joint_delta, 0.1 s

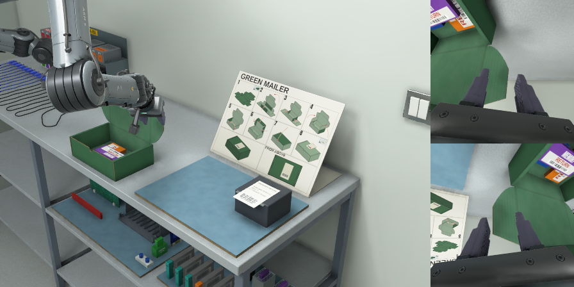R joints -33 27 -14 112 -10 -30 12, 335 -199 1046, 61 28 -74, -46 89 -4, 45. L joints -11 32 -25 101 -26 -30 26, 398 155 1033, 48 -42 -77, 62 78 -3, 45. Torso joints 767. Base. Camera -709 -1158 1701, 73 51 -47, 57 -82 1

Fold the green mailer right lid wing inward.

R526474508475478467558500 L500500500500501500500500 B500500500
